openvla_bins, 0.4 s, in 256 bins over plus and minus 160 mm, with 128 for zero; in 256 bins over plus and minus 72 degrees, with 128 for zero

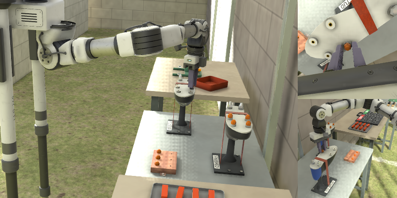R 173 -62 1685, -6 94 34, 46 -27 84, 22. Base. Camera 1390, 5 -94 -32

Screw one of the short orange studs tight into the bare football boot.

128 128 127 133 45 99 50 128 128 128
